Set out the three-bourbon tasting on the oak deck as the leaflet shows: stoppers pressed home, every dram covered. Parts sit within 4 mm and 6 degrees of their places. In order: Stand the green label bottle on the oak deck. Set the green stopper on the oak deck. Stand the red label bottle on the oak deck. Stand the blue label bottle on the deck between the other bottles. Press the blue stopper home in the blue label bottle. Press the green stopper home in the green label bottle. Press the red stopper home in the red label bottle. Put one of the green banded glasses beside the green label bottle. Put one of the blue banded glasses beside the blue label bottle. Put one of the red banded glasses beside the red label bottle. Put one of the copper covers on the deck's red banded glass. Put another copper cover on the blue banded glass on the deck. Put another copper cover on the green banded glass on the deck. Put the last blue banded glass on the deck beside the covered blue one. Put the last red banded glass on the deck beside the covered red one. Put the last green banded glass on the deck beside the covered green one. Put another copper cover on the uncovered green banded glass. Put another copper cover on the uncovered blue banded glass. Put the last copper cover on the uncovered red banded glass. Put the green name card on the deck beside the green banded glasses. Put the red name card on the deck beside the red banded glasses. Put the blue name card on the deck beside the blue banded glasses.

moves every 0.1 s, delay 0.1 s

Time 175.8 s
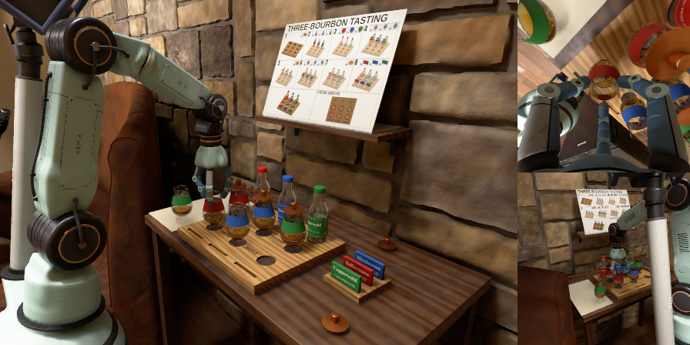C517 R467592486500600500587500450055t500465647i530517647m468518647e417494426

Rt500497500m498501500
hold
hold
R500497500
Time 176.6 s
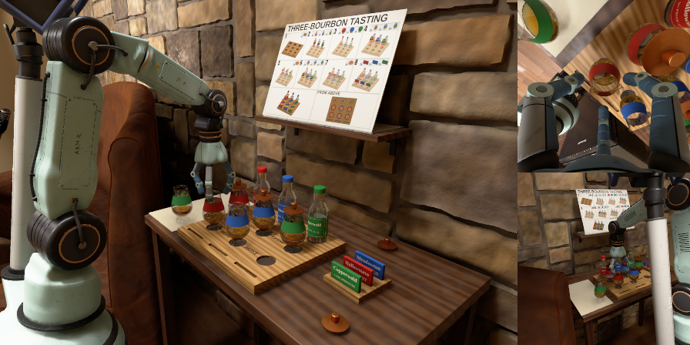C517 R466586487501600498586498450065t500459647i535520647m465520646e416493424

R473485521492502497500
R466494528496502498500
R464503531502501500500
R464508530506501503500
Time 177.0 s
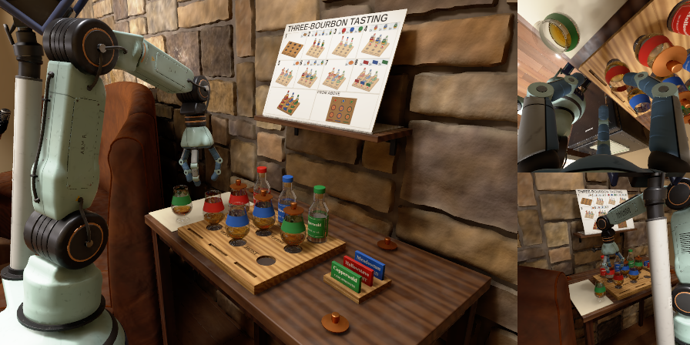C517 R454581497506599490585490448065t500459647i535520647m465520646e417494428

R466511529508501504500
R472511523507501504500
R481511515505501503500
R491508507
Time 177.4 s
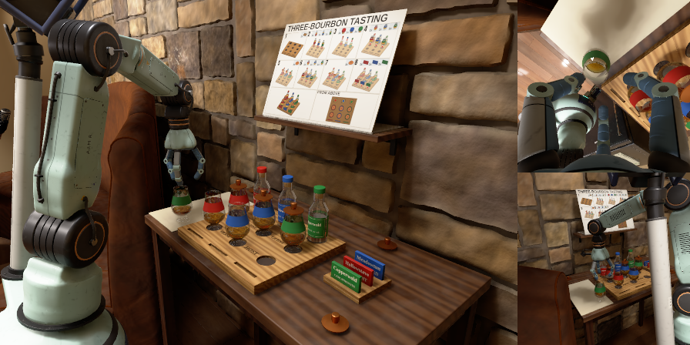C517 R440585508501600499584498446065t500459647i535520647m465520646e418494430

R496504503
hold
hold
hold
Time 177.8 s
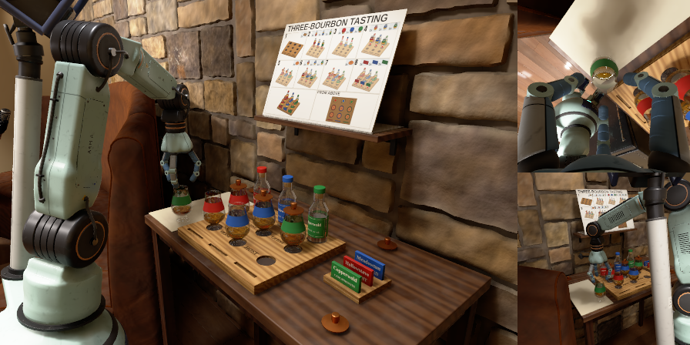C517 R439587509500600500584500446065t500459647i535520647m465520646e418495431

R501506499t500506500i495498500m504498500
R501512499501500500500
R501516499t500506500i495497500m504498500
R500517499t500506500i495497500m504498500
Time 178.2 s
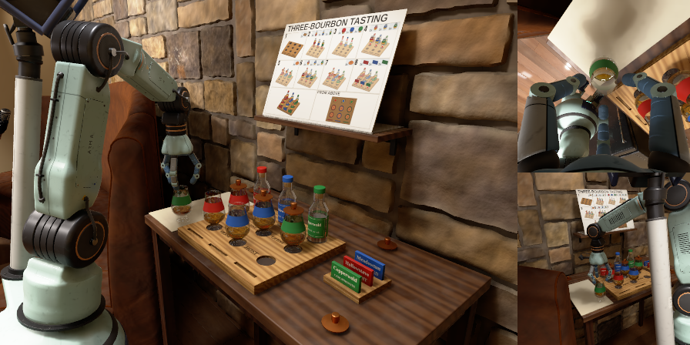C517 R439590509500600501584500446057t500464647i532519647m468519647e418495432

R500514500t500506500i496497500m504498500
R500510500t500506500i495497500m504498500
R500505500t500506500i495497500m504498500
Rt500501500i495497500m504498500
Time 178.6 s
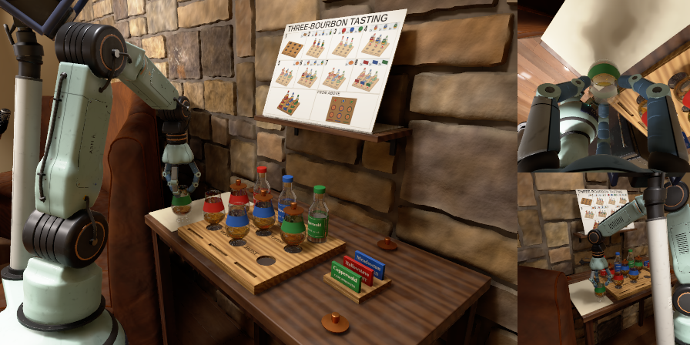C517 R439596509500600501584500446046t500471647i527516647m472516646e418495433

Ri500500499m504498500
Rt500505498i496497498m503498499
Rt500510496i491495496m507496497
Rt500513495i486492495m511493495
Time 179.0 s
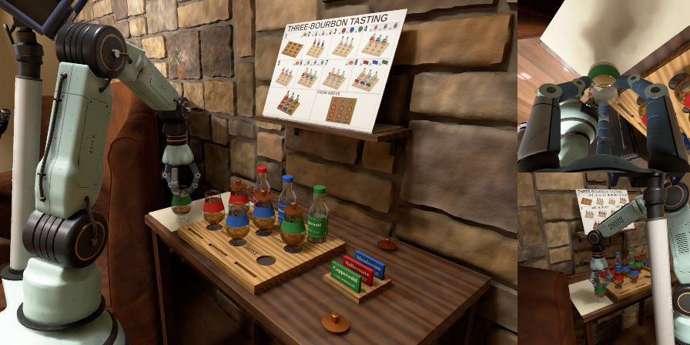C517 R439596509500600501584500446043t500472647i526515646m473515647e418495433

Rt500512496i486492495m512493495
hold
R500499500
R500492500
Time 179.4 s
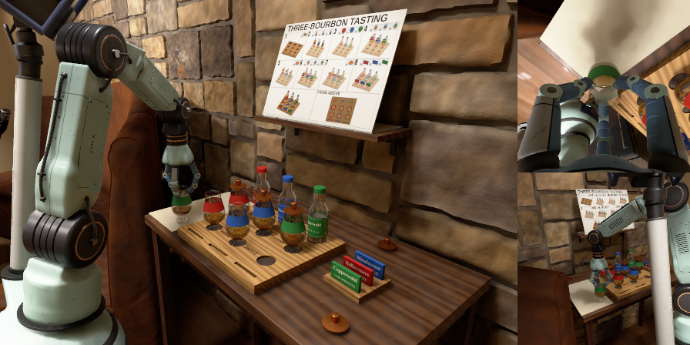C517 R439596509500600501584500446041t500473646i525515646m474515646e418495433

R501483500
R505469500
R509458499500501500500
R517453497
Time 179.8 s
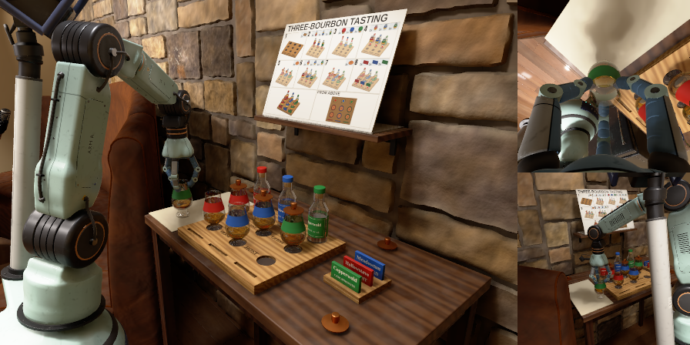C517 R440586509500600501584500446041t500473646i525515646m474515646e417494429

R524455495500501500500
R532458492
R537464489499501500500
R540470485
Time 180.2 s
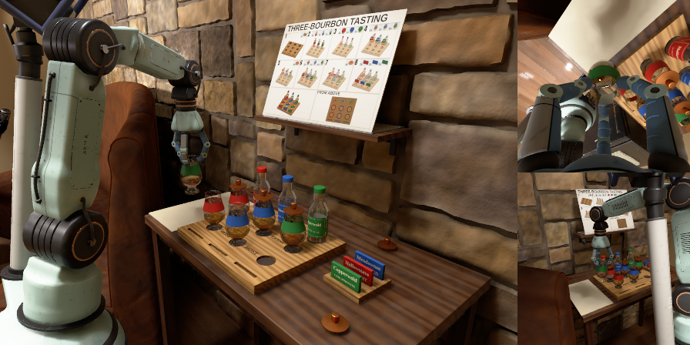C517 R452566506500600502583501445041t500473646i525515646m474515646e417494427

R543475481
R544481476
R544486472
R541491468
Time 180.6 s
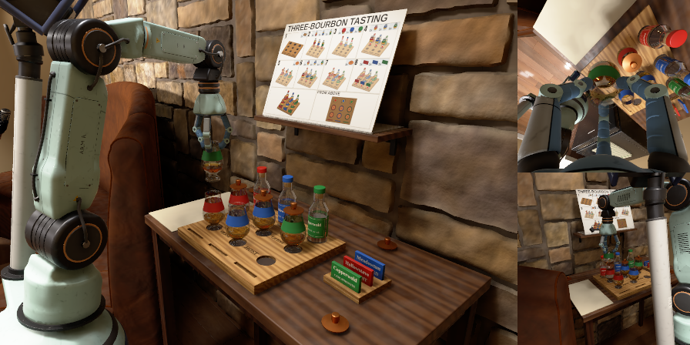C517 R471556496500600501583501444041t500473646i525515646m474515646e418494427

R539494464
R536498460
R532502458
R528505454499499499500
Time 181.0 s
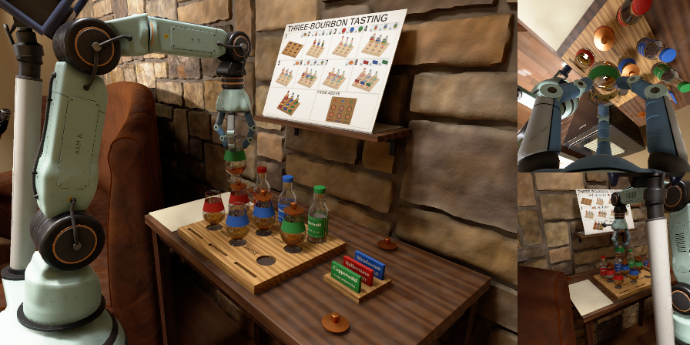C517 R487554480500600501583501444041t500473646i525515646m474515646e419494426

R524507453
R520511451
R516514451
R512518451499499500500
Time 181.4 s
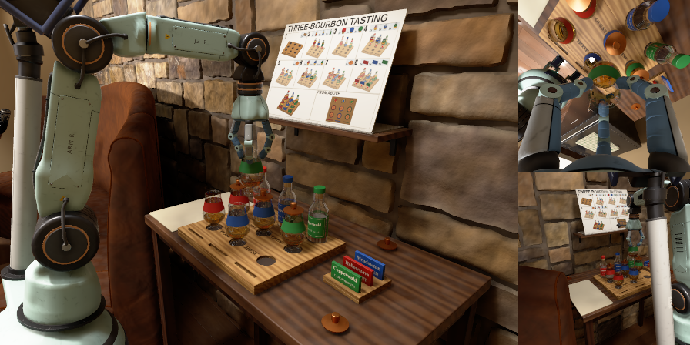C517 R497558459500600501584500445041t500473646i525515646m474515646e417493425

R509523453
R508531461
R508538472
R508544487
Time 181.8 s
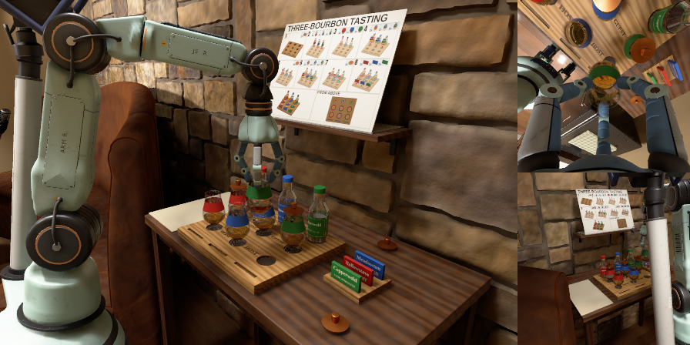C517 R501570440500600501584501446041t500473646i525515646m474515646e418494425

R508545499
R505534504
R502522503500500499500
R500510501
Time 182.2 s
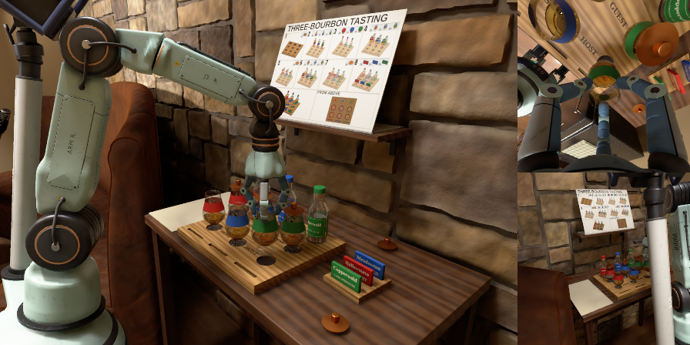C517 R504586439500600500584500446041t500473646i525515646m474515646e424495426

hold
hold
hold
R500500500
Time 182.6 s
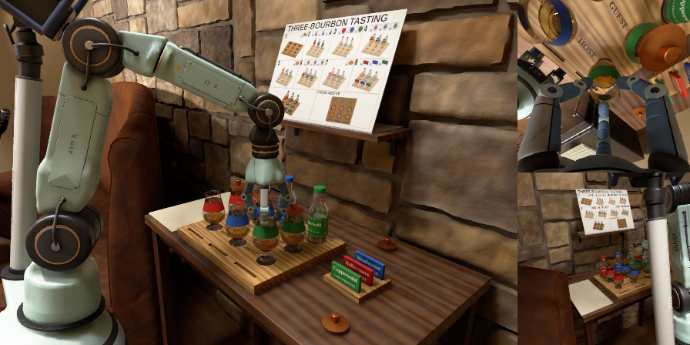C517 R504588439501600500584500446041t500473646i525515646m474515646e424495426

R500501500499500500500
R500503500499500499500
R500504501499500499500
R500505501
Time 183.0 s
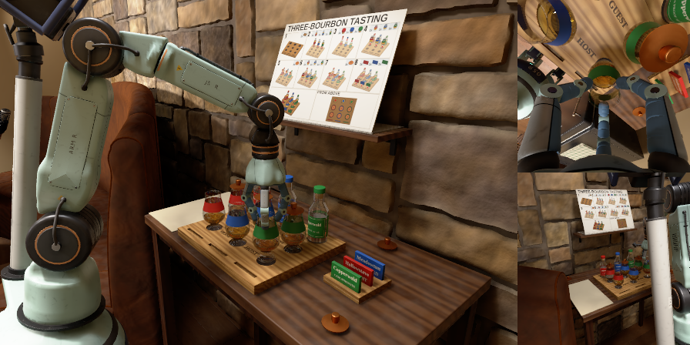C517 R504589439501600499584498446041t500473646i525515646m474515646e424495426

R500505500
R500505500
R500505500
R500504500
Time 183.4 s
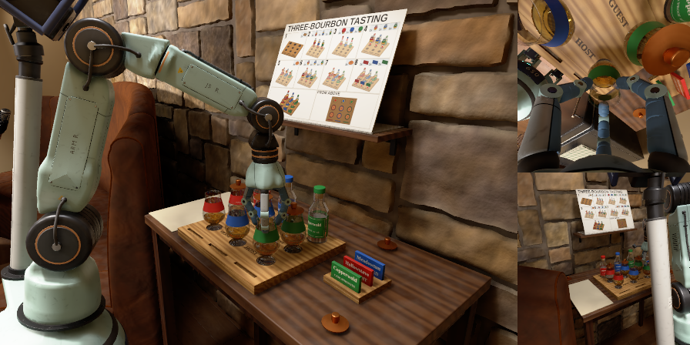C517 R504591439501600499584498446041t500473646i525515646m474515646e425495426

R500502500t500510497i488492495m513492495
hold
R500500500
hold
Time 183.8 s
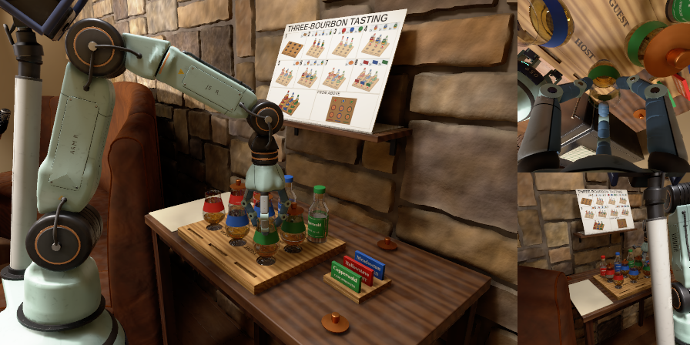C517 R504592439502600499584498446041t500473647i525515646m474515646e425495426

R500500500
hold
hold
hold
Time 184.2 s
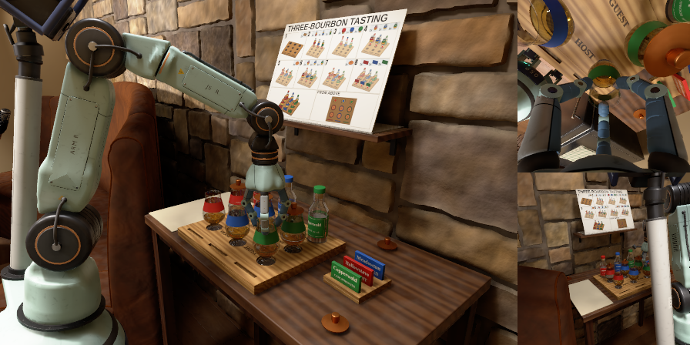C517 R504592439501600499584498446041t500473647i525515646m474515646e425495426

Ri488492496m512493495
Rt500505498i494496498m506496498
Rt500499500i501500500m499500500
Rt500497500i502501500m498501500
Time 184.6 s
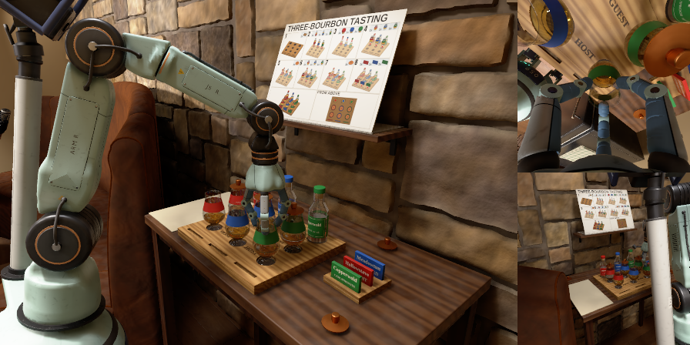C517 R504592439501600499584498446042t500473647i525515646m473516646e425495426

Rt500496500i504502500m496502500
Rt500491500i506504500m494504500
Ri505503500
Rt500495500i503501500m498501500
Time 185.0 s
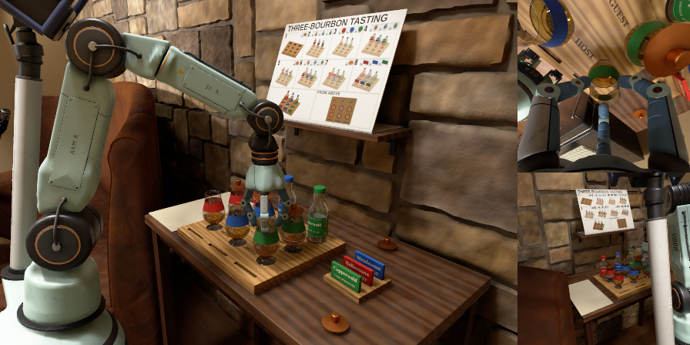C517 R504592439501600499584498446054t500466647i530518647m469518646e425495426

Rt500499500
R500496500m501499500
R500490500
R502483496
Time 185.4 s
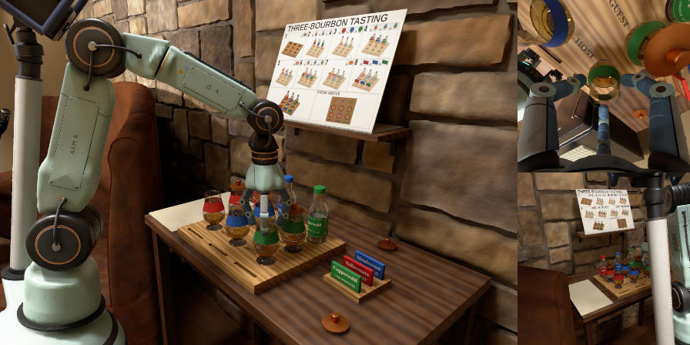C517 R504591439502600499584498446058t500463647i532518647m468519646e424495426

R506476490500499500500
R513478480
R520487469500499501500
R526497462500498501500
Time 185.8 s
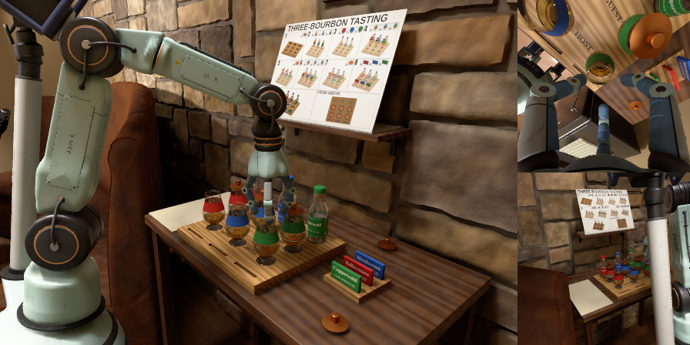C517 R508582433502600499585498447058t500463647i532518647m468519646e426495425

R528504459
R526510460499498500500
R526514460499497500500
R526518460
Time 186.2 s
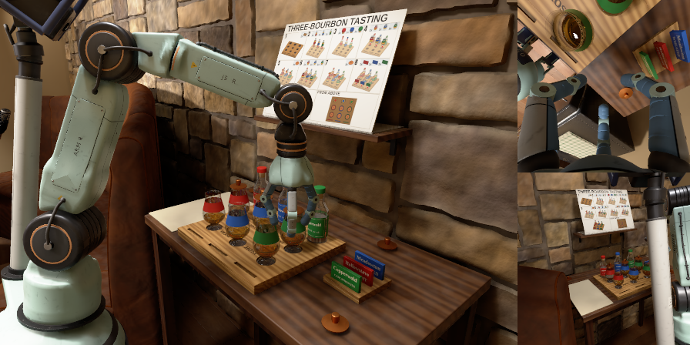C517 R520584415500600499586499450058t500463647i532518647m468519646e438499422

R525521462500498499500
R524525465500498499500
R522529468500498500500
R520533471500498500500
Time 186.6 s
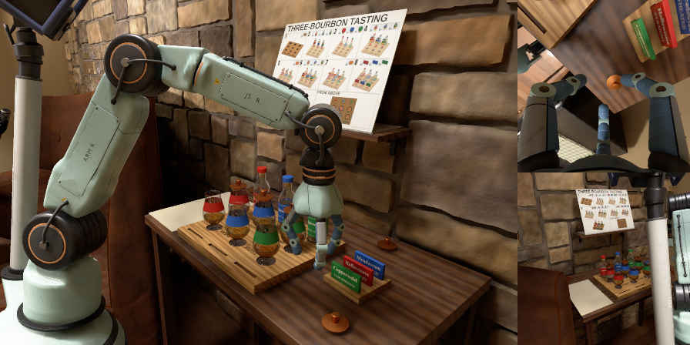C517 R531594399500600500588500452058t500463647i532518647m468519646e452506416

R516535476
R510531484499499499500
R505522492
R502511497
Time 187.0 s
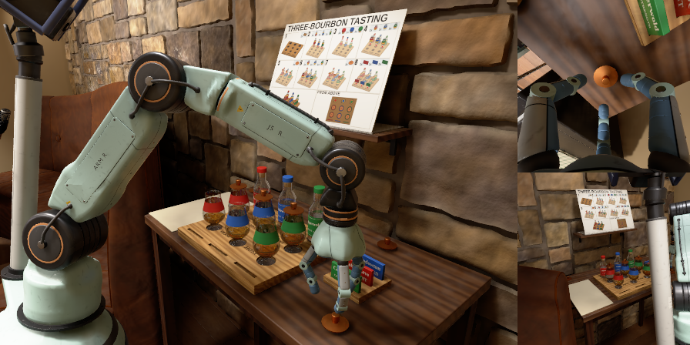C517 R537608390500600500589500454058t500463647i532518647m468519646e460512412

hold
R500501500
hold
Rt500502500i499500500
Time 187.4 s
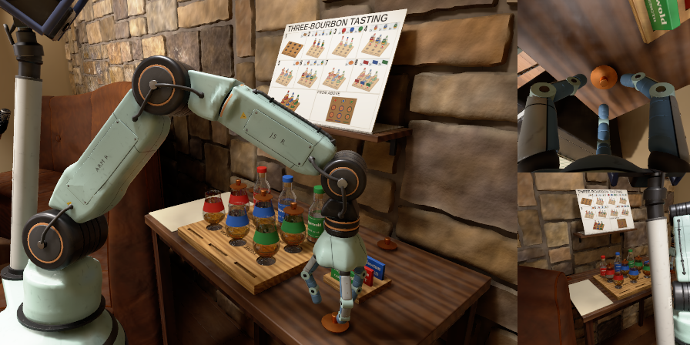C517 R537610389500600499589499454058t500463647i532518647m468519646e461512412

R500502500t500513500i489494500m510494500
R500507500
R500511500501499500500t500511500i489494500m510494500
R500513500i495497500m504497500
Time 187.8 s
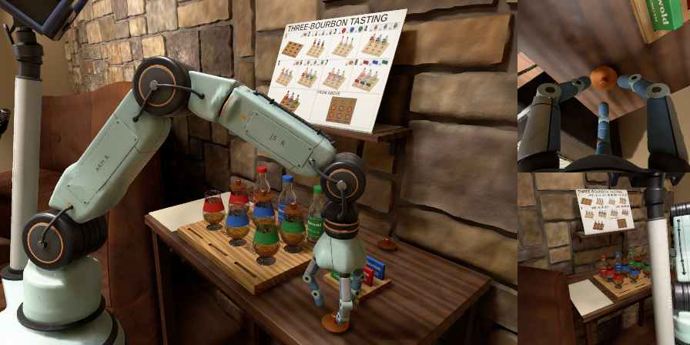C517 R537612390501600500589499454038t500474647i524513647m476514647e462513411

R500512500i497498500m504498500
R500509500t500504499i496498499m504498499
R500505500t500507497i492495496m508496497
Rt500500499i499500500m501499500
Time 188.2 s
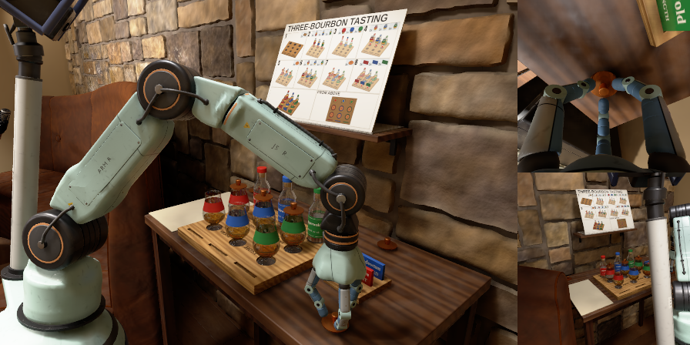C517 R537616389500600500589500455027t500479646i519511646m481511646e463514411

Rt500498501
hold
Rt500499501i501500501m499500501
Rt500505500i496498500m503498500
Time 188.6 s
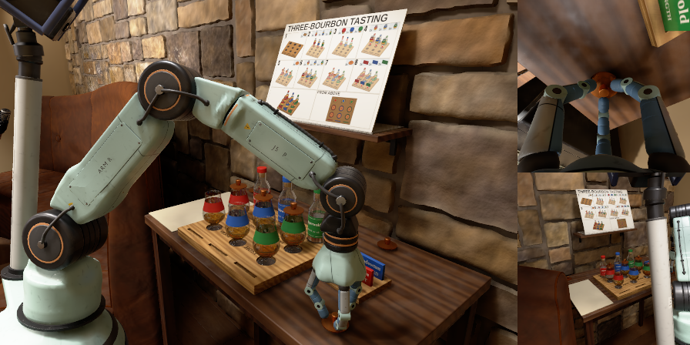C517 R537616389501600500589500455026t500478647i518511646m481511646e463514411

Rm504498500
Rt500505500i495497500m504498500
Rt500505500i496497500m504498500
Rt500505500i496497500m504498500
